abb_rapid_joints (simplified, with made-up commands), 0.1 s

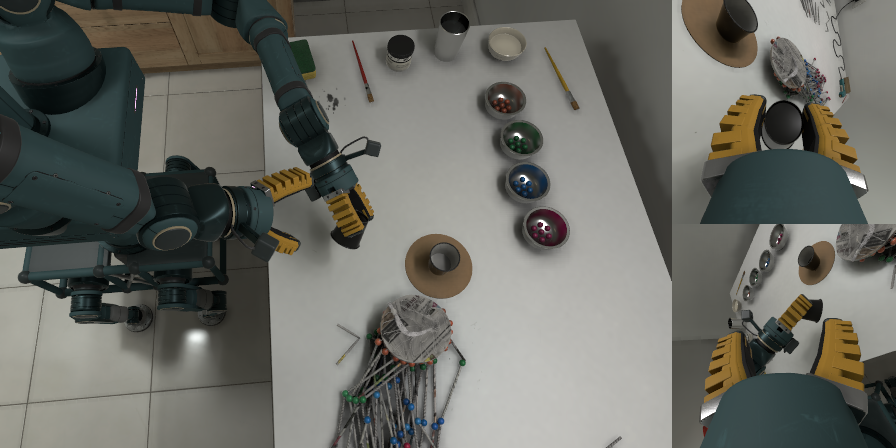R joints -16 10 -35 140 136 25 60, 497 -245 276, 77 21 -60, -29 -73 -62, 69. L joints 24 103 73 95 49 -36 74, 598 -212 136, 42 -77 -48, -39 -63 67, 39. Torso joints 95. Camera 527 -518 896, 4 37 -93, 100 -9 1
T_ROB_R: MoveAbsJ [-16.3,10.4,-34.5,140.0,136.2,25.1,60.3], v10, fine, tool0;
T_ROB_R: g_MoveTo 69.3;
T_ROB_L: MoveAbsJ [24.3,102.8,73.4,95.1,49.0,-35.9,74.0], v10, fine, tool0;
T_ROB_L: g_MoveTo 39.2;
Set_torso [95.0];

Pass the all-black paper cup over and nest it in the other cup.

T_ROB_R: MoveAbsJ [-15.2,12.8,-33.0,138.5,135.6,26.0,65.1], v100, fine, tool0;
T_ROB_R: g_MoveTo 68.3;
T_ROB_L: MoveAbsJ [25.5,103.0,74.9,95.9,48.7,-37.0,82.6], v100, fine, tool0;
T_ROB_L: g_MoveTo 36.9;
